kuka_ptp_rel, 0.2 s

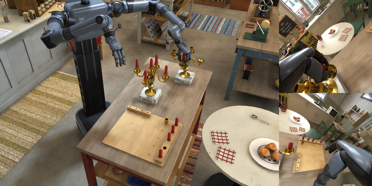R joints 79 45 -47 90 -123 91 -127, 606 -25 424, 0 0 -100, 100 0 0, 96, tips 17 -13 122, 29 106 123, 6 107 125, -18 107 121. L joints 42 89 -48 82 -110 55 -139, 594 491 245, -6 2 -100, -88 -48 4, 17, tips 21 -30 123, 25 -63 124, 6 -64 124, -13 -40 62. Torso joints 796. Base. Camera 1781 -551 1205, -67 39 -63, 50 87 0

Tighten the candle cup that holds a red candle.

R: PTP_REL {A1 0.10, A2 -0.10, A3 -0.04, A4 0.05, A5 -0.05, A6 0.12, A7 0.12}
L: PTP_REL {A1 -0.30, A2 0.16, A3 0.05, A4 -0.27, A5 0.87, A6 -0.62, A7 -1.15}
L: GRIP(1.8)
L: SET_thumb({thumb_x -0.6, thumb_y 2.4, thumb_z 0.6})
L: SET_ring({ring_x -0.1, ring_y 0.0, ring_z -2.7})
